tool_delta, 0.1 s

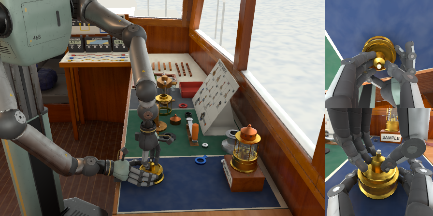R -50 777 988, 94 26 21, 24 -10 -97, 88, tips 0 -55 145, 23 74 147, 0 51 147, -23 49 147. L -49 742 993, 1 100 0, -30 0 -95, 22, tips 0 20 145, 23 -15 145, 0 -20 147, -23 -13 145. Base. Camera 810, 0 45 89, 100 0 0

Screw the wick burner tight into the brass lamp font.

R499503500500500500485t500521499i500499500m500489501r500489500 L502494502501499548485t500489496i500503499m500507497r500500501 B500500500
